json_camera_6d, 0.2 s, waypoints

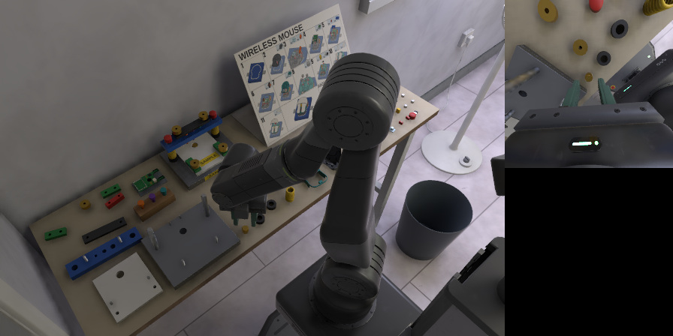R -19 135 1041, 2 63 77, 99 7 -8, 34. Base. Camera 945, -2 -63 -77
{"arm": {"position": [-0.019, 0.135, 1.041], "rotation": [0.103, -0.770, 0.629, 0.994, 0.066, -0.083], "gripper": 0.034}, "base": [0.000, 0.000, 0.000]}

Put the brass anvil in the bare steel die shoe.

{"arm": {"position": [-0.019, 0.142, 1.052], "rotation": [0.103, -0.770, 0.630, 0.994, 0.065, -0.083], "gripper": 0.034}, "base": [0.000, 0.000, 0.000]}
